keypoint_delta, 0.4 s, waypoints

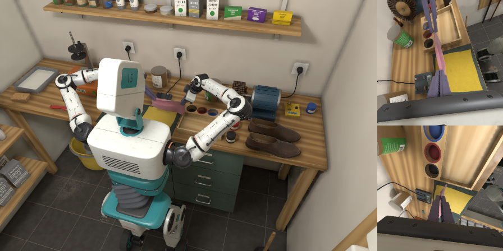R -58 1002 1153, -40 85 35, -28 25 -93, 6. L -232 1001 1204, 52 85 6, -29 24 -93, 3. Base. Camera 1149, -2 72 69, 100 3 0

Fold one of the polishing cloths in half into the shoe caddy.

R593501478503497508506497517 L593503477507496520504496511 B500500500
